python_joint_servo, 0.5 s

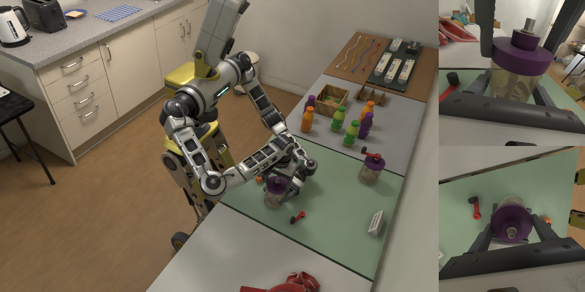R joints 64 26 -69 101 -112 102 156, 425 -84 118, 0 0 -100, -100 -4 0, 80. L joints 36 3 -40 51 -73 79 -99, 422 -92 53, -32 -93 -18, -95 33 0, 79. Torso joints 396. Base. Camera 701 -888 1079, -41 61 -68, 83 56 0
right.servo_j([1.114, 0.462, -1.206, 1.756, -1.951, 1.779, 2.714])
right.gripper.move(0.080)
left.servo_j([0.633, 0.059, -0.703, 0.895, -1.280, 1.383, -1.721])
left.gripper.move(0.079)
torso.move(0.396)
base.move(0.000, 0.000, 0.000)

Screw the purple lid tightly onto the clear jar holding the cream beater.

right.servo_j([1.108, 0.461, -1.207, 1.747, -1.958, 1.774, 2.733])
right.gripper.move(0.094)
left.servo_j([0.631, 0.061, -0.704, 0.906, -1.280, 1.381, -1.713])
left.gripper.move(0.069)
